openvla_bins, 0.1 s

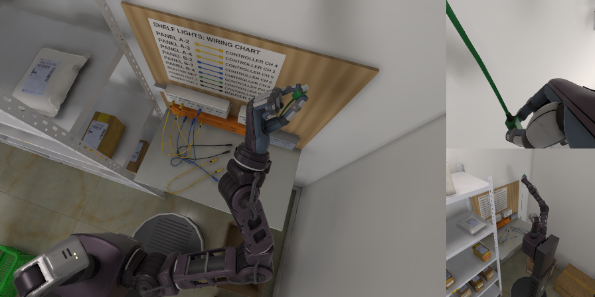R 122 -90 389, 77 -47 -42, -50 -87 6, 2, tips 13 28 105, 14 48 106, 6 38 54, -9 36 48, -19 34 44. Base. Camera 1977, 1 -33 -94

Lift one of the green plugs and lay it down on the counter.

128 128 128 128 128 128 0 128 128 128 128 128 128 128 128 128 128 128 128 128 128 128 128 128 128
